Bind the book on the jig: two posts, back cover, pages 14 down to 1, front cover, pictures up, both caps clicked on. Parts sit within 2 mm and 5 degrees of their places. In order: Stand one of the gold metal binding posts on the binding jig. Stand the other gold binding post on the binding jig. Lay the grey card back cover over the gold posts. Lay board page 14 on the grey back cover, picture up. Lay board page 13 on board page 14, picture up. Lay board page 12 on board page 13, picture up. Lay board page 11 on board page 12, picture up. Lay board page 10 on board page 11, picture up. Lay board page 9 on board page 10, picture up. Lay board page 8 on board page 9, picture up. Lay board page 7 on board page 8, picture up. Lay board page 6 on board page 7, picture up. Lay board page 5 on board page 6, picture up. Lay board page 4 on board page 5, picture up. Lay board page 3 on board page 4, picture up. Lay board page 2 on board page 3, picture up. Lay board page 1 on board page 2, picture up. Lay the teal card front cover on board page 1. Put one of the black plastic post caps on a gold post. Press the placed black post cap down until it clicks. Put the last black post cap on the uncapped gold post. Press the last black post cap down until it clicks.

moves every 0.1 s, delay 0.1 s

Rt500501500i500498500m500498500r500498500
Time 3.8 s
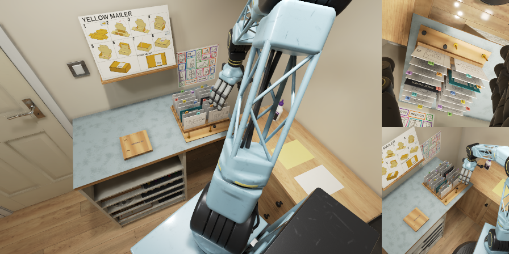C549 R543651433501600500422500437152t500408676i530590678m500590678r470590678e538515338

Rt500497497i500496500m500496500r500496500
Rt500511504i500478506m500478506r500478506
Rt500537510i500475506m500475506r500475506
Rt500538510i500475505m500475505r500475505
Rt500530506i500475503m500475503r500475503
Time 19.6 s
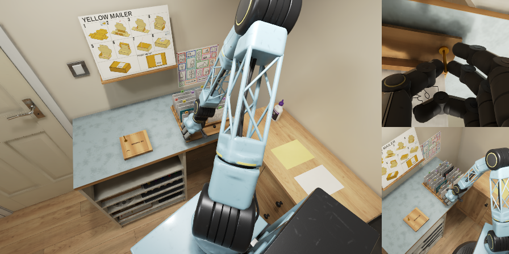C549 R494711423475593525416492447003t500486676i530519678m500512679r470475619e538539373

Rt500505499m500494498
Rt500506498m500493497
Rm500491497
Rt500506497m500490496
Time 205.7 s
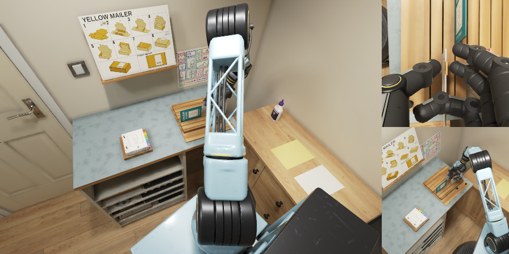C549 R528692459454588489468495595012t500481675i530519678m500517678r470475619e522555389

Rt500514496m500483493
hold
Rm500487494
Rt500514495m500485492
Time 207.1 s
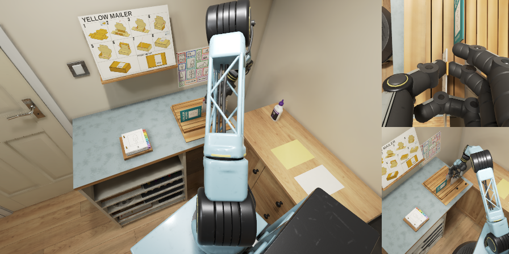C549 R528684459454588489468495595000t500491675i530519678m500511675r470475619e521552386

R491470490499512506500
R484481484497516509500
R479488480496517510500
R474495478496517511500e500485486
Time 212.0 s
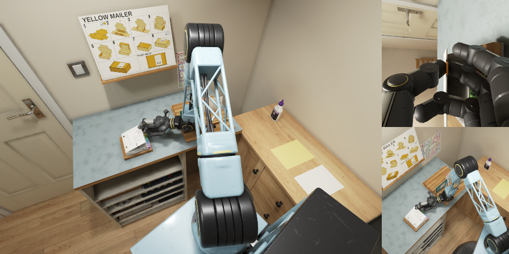C549 R426702425405529511531595510000t500491675i530519678m500511675r470475619e504568397

hold
Rt500487501m500509500
Rt500480501m500510499
Rt500478501m500510498
Rt500490501m500510500
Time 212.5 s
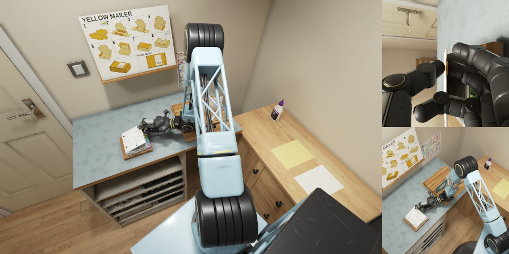C549 R426702425405529511530595510008t500483675i530519678m500515674r470475619e504569397

Rt500504500m500508502
Rt500510500m500505504
Rt500509500m500497503
Rt500506500m500490502
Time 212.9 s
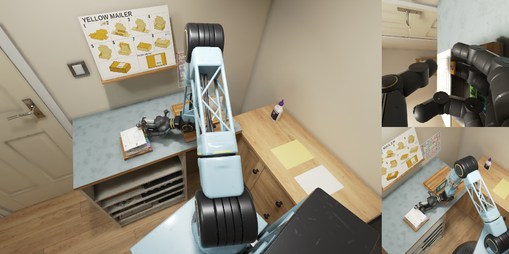C549 R426702425405530511531595510021t500477676i530519678m500522675r470475619e504568396

Rm500489501
Rm500489499
Rm500497499
Rm500504499
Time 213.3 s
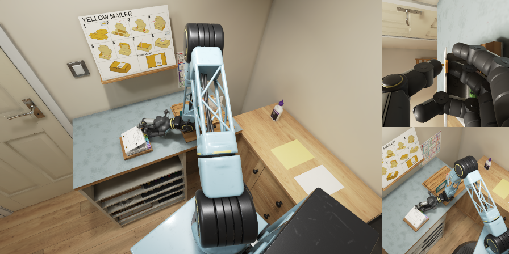C549 R426702425405530511531595510007t500483676i530519678m500513677r470475619e504568397

Rm500506499
R501500501501500499500m500505499
R503501502501500497500
R506502502501499495500m500502500
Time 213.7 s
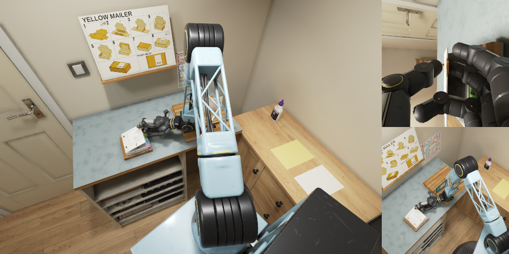C549 R426702425405529511531595510008t500483676i530519678m500514676r470475619e504568396

R509503503501498493500
R513504505502498490500
R514504507504497487500
R515502506507495487500e486481486
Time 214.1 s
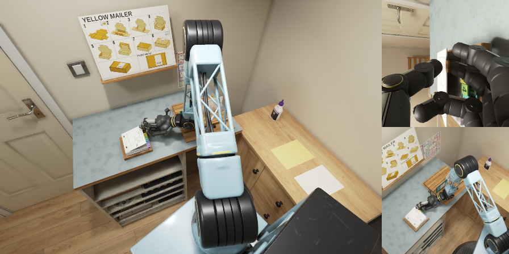C549 R430704427408538510539591512010t500483676i530519678m500517675r470475619e503565394

R516499506510493488500
R519493506512491490500t500499500m500500501
R523487506513489491500m500500502
R528482507514488492500t500498500
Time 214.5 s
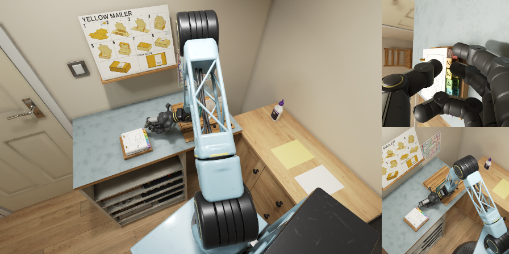C549 R437703429415552508552581528011t500483676i530519678m500517676r470475619e499557389

R531479509514488492500
R534478510514488493500m500499501
R537477512514487493500
R539477513513486493500
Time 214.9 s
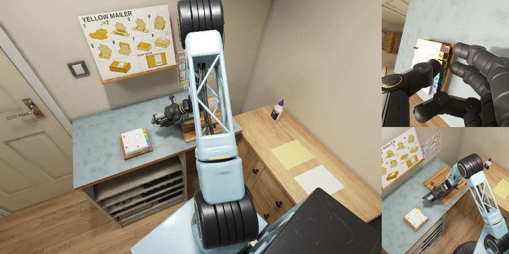C549 R447697432419559506554569548012t500481676i530519678m500517677r470475619e501548383

R540477514513486493500
R540478515512486493500
R541478517512486493500e507489491
R542480518512486494500e507492494
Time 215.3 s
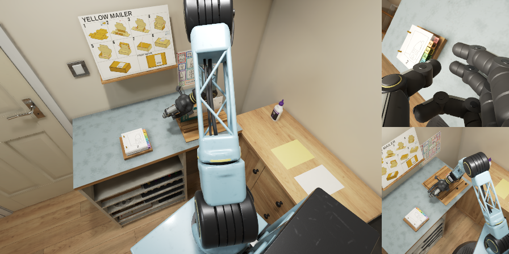C549 R466686438425566502547551572012t500481676i530519678m500516678r470475619e506541377

R540481519512485494500
R540483520511485494500
R540484522511484494500
R539487523511484494500
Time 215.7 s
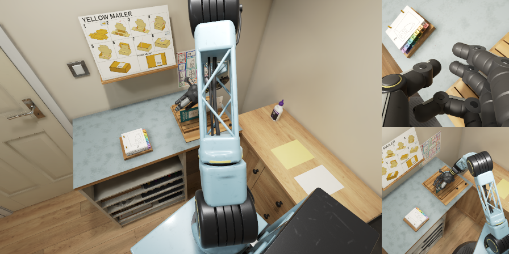C549 R480680444431572499537536586012t500481676i530519678m500516678r470475619e509539375

R538490525511484494500
R535493526510484494500
R534496527510484495500
R532501527510484495500
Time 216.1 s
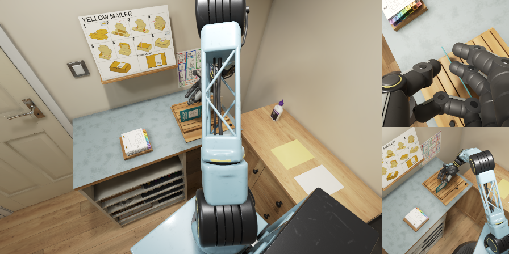C549 R497675453437578496518520596012t500481676i530519678m500516678r470475619e514541378

R531506527509484495500e506519516
R528509527509483495500
R524510526509483495500
R520511523509483495500
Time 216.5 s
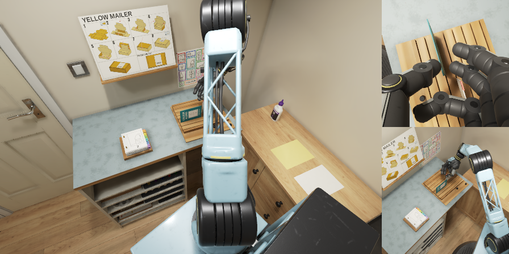C549 R511676465445583492493505600012t500481676i530519678m500516678r470475619e517549384

R514512517508484495500
R507513510506487496500
R503512504504492498500
R501508500
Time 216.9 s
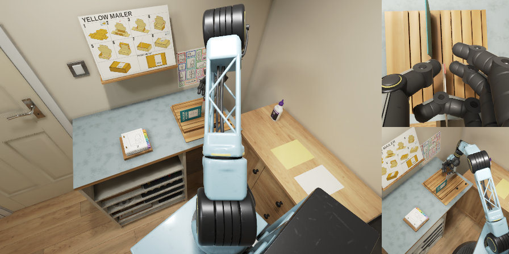C549 R518681472453587489471496596012t500481676i530519678m500516678r470475619e519556389

hold
R499501500500500499500
hold
hold
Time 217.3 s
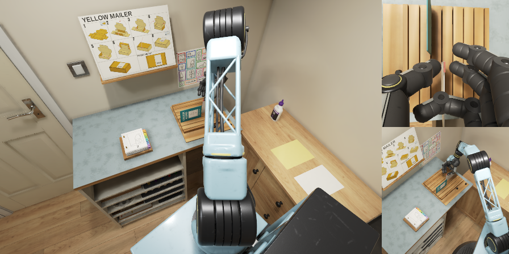C549 R518683473454588489468495595012t500481676i530519678m500516678r470475619e519557390

R500505499
R500510499
R499515499
R499515500
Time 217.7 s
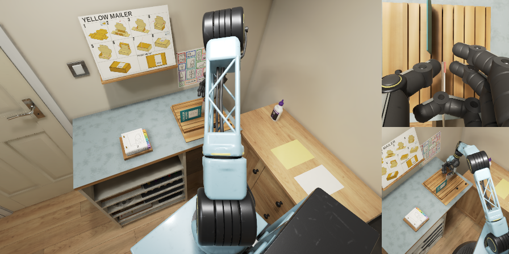C549 R518685473454588489468495595012t500481676i530519678m500516678r470475619e519558391

R500513500
R500510500
R500507500
R500504499
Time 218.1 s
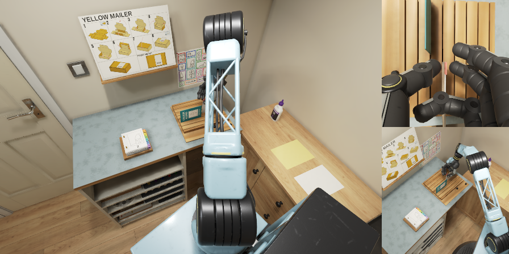C549 R518690473454588489468495595012t500481676i530519678m500516678r470475619e520560392

R500502499
hold
hold
hold
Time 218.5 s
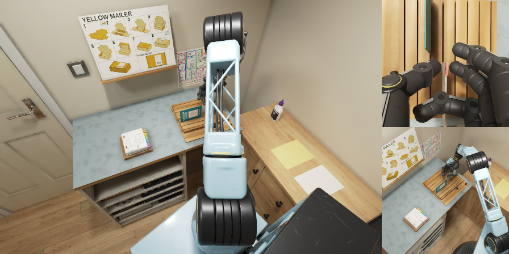C549 R518692472454588489468495595012t500481676i530519678m500516678r470475619e520561393

Rt500514496m500484493
hold
Rt500512496m500487494
Rt500514495m500485492
Rt500517493m500482490
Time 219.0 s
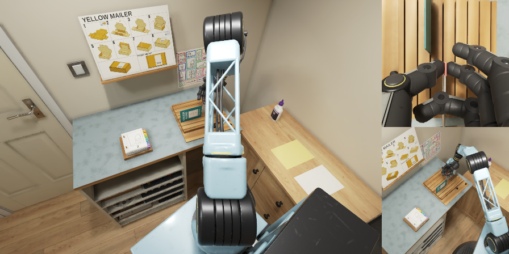C549 R518692472454588489468495595000t500488674i530519678m500509675r470475619e520561393

hold
Rt500515493
Rm500480489
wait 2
R500494501
R500487501
R500473500
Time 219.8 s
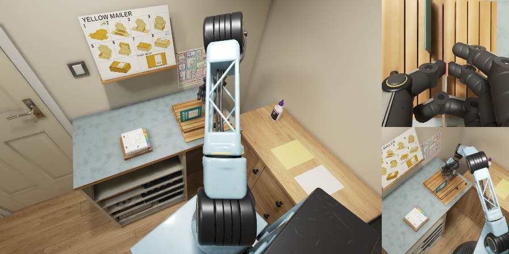C549 R518691472454588489468495595000t500490674i530519678m500510675r470475619e520561392

R500461500500501501500e496481488
R500453500498505503500
R500453499495511505500
R499457499493515506500
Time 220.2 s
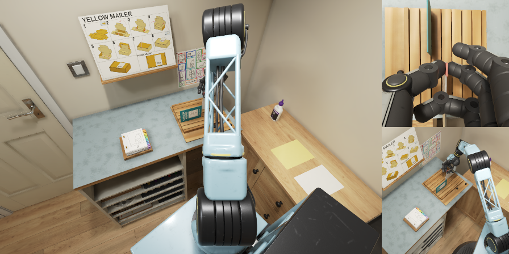C549 R518678473452587490471495595000t500490674i530519678m500510675r470475619e519554388

R496463498492516507500
R487470497491516508500
R480474496490516508500
R475478494490515508500
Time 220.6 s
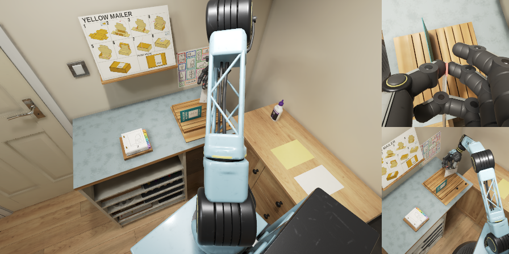C549 R515662472443582493492503600000t500490674i530519678m500510675r470475619e521547383

R471481493490515508500
R467485491490515508500
R465488490489514508500e490490491
R463492489489514509500e489492492
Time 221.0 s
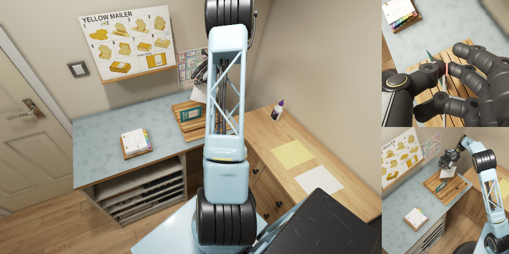C549 R504654469433574495513518598000t500490674i530519678m500510675r470475619e519543379

R462497488488514509500
R461503486488514509500
R461506485488513508500
R460510483487512509500
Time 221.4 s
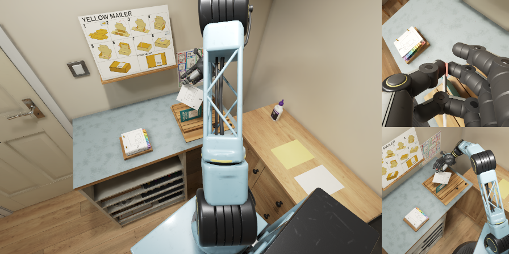C549 R490652465425566498527533591000t500490674i530519678m500510675r470475619e514539376

R458513482487512509500
R459516481487512509500
R459516480487511509500
R460518479486511509500e489505505
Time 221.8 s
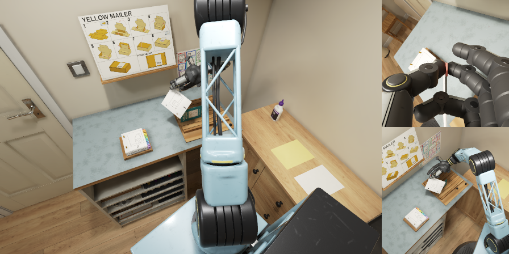C549 R471657458417555501537554575000t500490674i530519678m500510675r470475619e511539375

R459520478485510509500
R459522477485510509500
R461523477486510510500
R462526476485509510500
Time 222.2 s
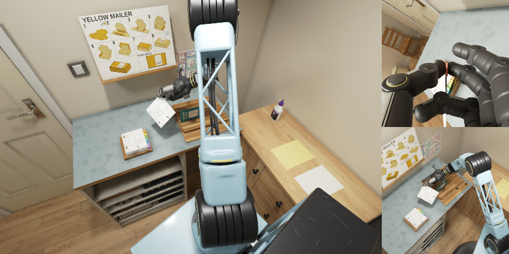C549 R455665450411545504539573557000t500490674i530519678m500510675r470475619e507542378

R462528476485508510500
R463530475485508510500
R466532476485507510500e491528520
R469536477484507510500
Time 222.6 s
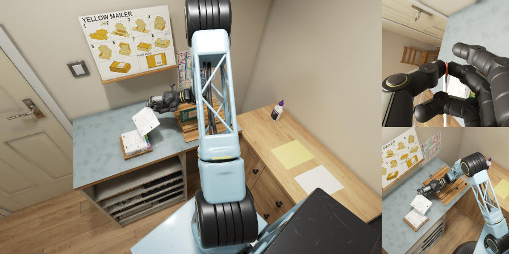C549 R439676440406533507533587536000t500490674i530519678m500510675r470475619e505549384

R471540479484506510500
R478540483486505509500
R486537489488504508500
R493527494492503505500
